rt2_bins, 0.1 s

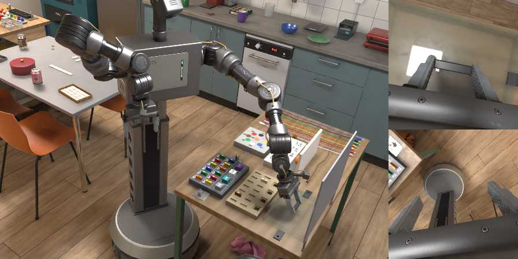R 378 -200 294, 0 0 -100, 0 -100 0, 110. L 745 347 21, 43 25 -87, 49 -87 0, 60. Base. Camera 1618 -606 1169, -74 38 -55, 42 90 6

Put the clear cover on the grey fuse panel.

0 128 128 128 128 128 128 0 128 128 131 128 128 128 140 128 128 128
